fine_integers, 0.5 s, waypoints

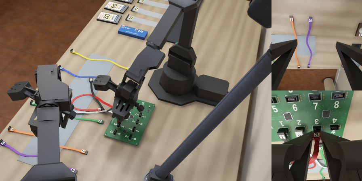R 189 -194 47, 19 0 -98, 0 100 0, 13. L 288 44 191, -2 4 -100, 2 100 4, 66. Camera -62 579 966, 19 -69 -70, -94 -32 7
18912,-19398,4739,40,29544,-24,1282,28777,4381,19149,-270,-31169,-579,6600

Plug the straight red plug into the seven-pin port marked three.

18743,-19381,4418,43,29544,-24,283,28778,4332,19082,-322,-31213,-525,6600
